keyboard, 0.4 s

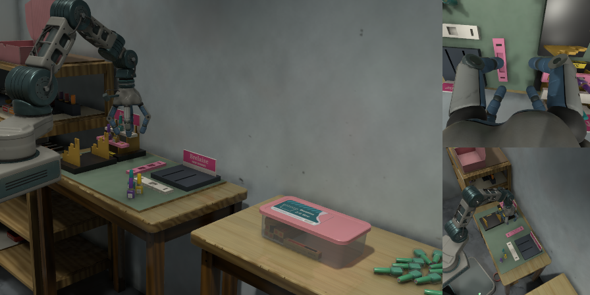R -322 482 1831, 7 100 -6, -9 6 99, 73, tips 0 -46 158, 46 0 157, 0 46 157, -46 0 157. Camera 635, 1 28 96, 100 -4 0

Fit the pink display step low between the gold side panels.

> d53 f53 s22 i3 j3 x1
